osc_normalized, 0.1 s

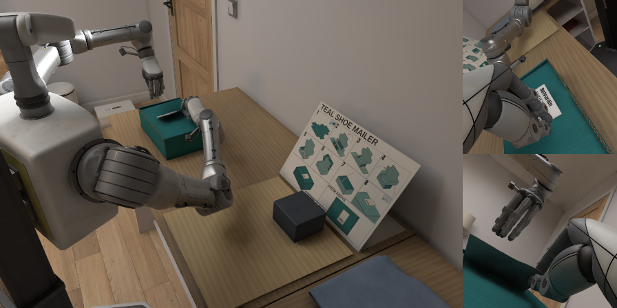R 705 243 130, 32 82 -48, 18 44 88, 0, tips 18 45 133, 18 57 135, 7 48 68, -11 47 60. L 658 369 178, 0 0 -100, 35 94 0, 0, tips 18 -45 134, 25 -56 135, 6 -54 135, -11 -55 131. Base. Camera -235 -761 857, 64 51 -57, 62 -78 0

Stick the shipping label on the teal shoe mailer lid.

[0.002, -0.006, -0.014, 0.000, 0.000, 0.000, 1.00, 0.000, 0.000, 0.000, 0.000, 0.000, 0.000, 0.000, 0.000, 0.000, 0.000, 0.000, 0.000, 0.003, 0.000, -0.001, 0.000, 0.000, 0.000, 0.99, 0.000, 0.000, 0.000, 0.000, 0.000, 0.000, 0.000, 0.000, 0.000, 0.000, 0.000, 0.000, 0.000, 0.000, 0.000]
